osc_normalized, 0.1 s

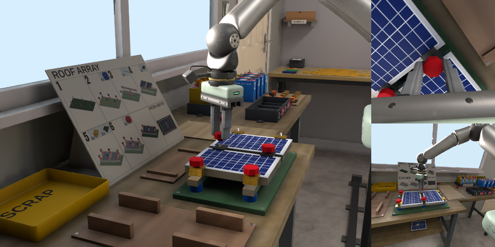R 403 -432 923, 1 0 -100, -57 -82 0, 30. Base. Camera 1302 -129 1197, -88 -39 -26, -40 92 -1

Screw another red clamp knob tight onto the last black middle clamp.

[-0.004, 0.004, -0.014, 0.000, 0.000, 0.000, 0.63, 0.000, 0.000, 0.000]
